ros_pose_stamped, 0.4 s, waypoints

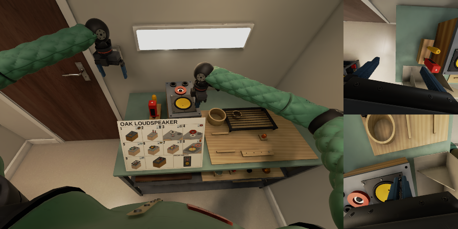R 673 -59 224, 0 -1 -100, -98 -22 0, 8. L 706 393 355, 0 0 -100, 0 -100 0, 110. Base. Camera 141 15 781, 62 8 -78, 13 -99 0
right_pose: {position: {x: 0.6734, y: -0.0590, z: 0.2238}, orientation: {x: 0.780, y: -0.626, z: 0.001, w: 0.004}}
right_gripper: {position: 0.0079}
left_pose: {position: {x: 0.7056, y: 0.3928, z: 0.3547}, orientation: {x: 1.000, y: 0.000, z: -0.002, w: 0.001}}
left_gripper: {position: 0.1100}
base: {forward: 0.0000, left: 0.0000, turn_left: 0.000}

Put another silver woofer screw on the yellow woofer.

right_pose: {position: {x: 0.6749, y: -0.0548, z: 0.2138}, orientation: {x: 0.779, y: -0.627, z: 0.001, w: 0.001}}
right_gripper: {position: 0.0000}
left_pose: {position: {x: 0.7055, y: 0.3920, z: 0.3551}, orientation: {x: 1.000, y: 0.000, z: -0.001, w: 0.000}}
base: {forward: 0.0001, left: 0.0000, turn_left: 0.001}
